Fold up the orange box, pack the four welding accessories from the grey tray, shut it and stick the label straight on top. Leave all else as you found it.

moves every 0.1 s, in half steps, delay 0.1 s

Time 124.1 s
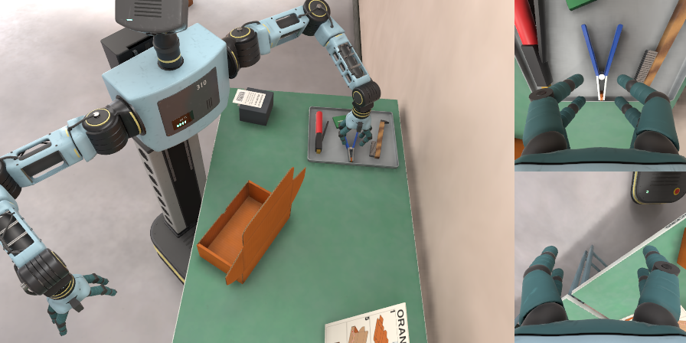C556 R394745320500600500573500568112t519434631i519566631m481566631r481434631e345699378 L585787480500600500599500489045t519531631i519470631m481470631r481530631e544701536

L501568503
L499550502i500501500m500501500r500499500
L498530503t500495499i500508498m500508498r500492498
Lt500497500i500503500m500503500r500497500
L499506502t500493499i500510498m500510498r500489498
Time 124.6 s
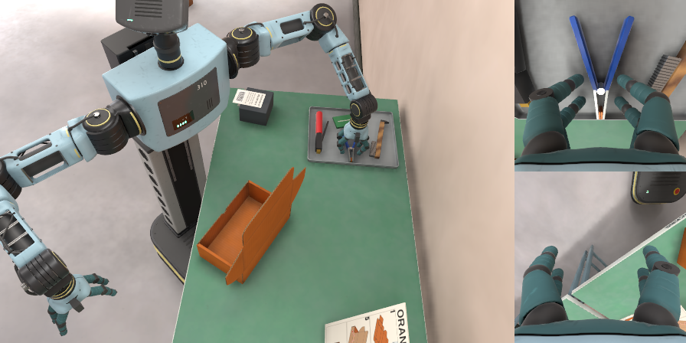C556 R395745320500600500573500568112t519434631i519566631m481566631r481434631e345699378 L585800480500600500599500489043t519530631i519471631m481471631r481529631e548701531

Lt500500501i500499501m500499501r500501501
hold
Lt500496501i500503501m500503501r500497501
Lt500495500
Lt500494500
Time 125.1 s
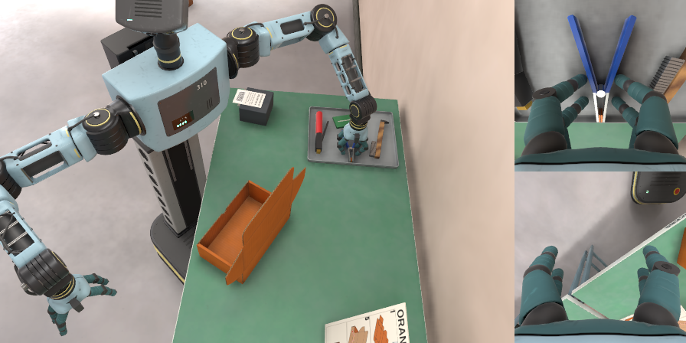C556 R395745320500600500573500568112t519434631i519566631m481566631r481434631e345699378 L585801480500600500599500490035t519526631i519475631m481475631r481525631e548702530

Lt500499500m500505500r500494500
Li500500499m500505500r500495500
Lm500505500r500495500
Lm500505500r500494500
Lm500502500r500499500
